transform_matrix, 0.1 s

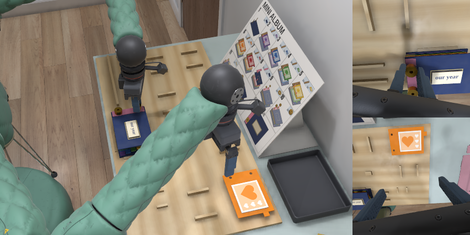R 624 -663 238, 0 0 -100, 0 -100 0, 110. L 550 -275 72, 0 0 -100, -45 -90 0, 23. Camera 290 -1255 1065, 25 64 -72, 92 -39 -2
right matrix: 1.000 0.000 -0.002 0.624 0.000 -1.000 0.001 -0.663 -0.002 -0.001 -1.000 0.238; gripper: 0.110
left matrix: 0.895 -0.445 -0.001 0.550 -0.445 -0.895 -0.001 -0.275 0.000 0.002 -1.000 0.072; gripper: 0.023

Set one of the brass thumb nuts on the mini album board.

right matrix: 1.000 0.000 -0.001 0.624 0.000 -1.000 0.000 -0.663 -0.001 0.000 -1.000 0.238
left matrix: 1.000 0.019 -0.001 0.549 0.019 -1.000 -0.001 -0.275 -0.001 0.000 -1.000 0.072; gripper: 0.000
